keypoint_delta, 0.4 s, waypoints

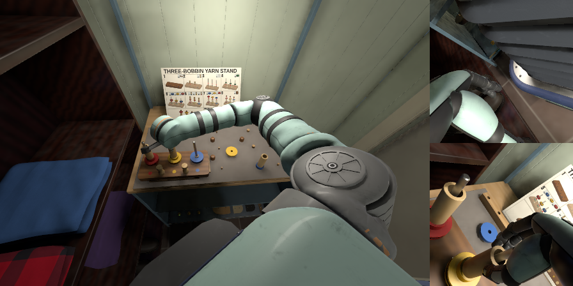R -162 474 367, 0 100 0, -34 0 94, 22, tips 12 22 104, 20 55 104, 5 56 105. L -211 969 -208, 4 96 -28, 13 -28 -95, 81, tips 13 10 103, 18 -89 104, 3 -90 105. Base. Head -36 48. Camera 1435, 3 77 63, 100 -4 0

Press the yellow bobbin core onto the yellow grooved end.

R500504499495499514505499486t500505499i499498500m500497499 L500500500t500500500 B500500500
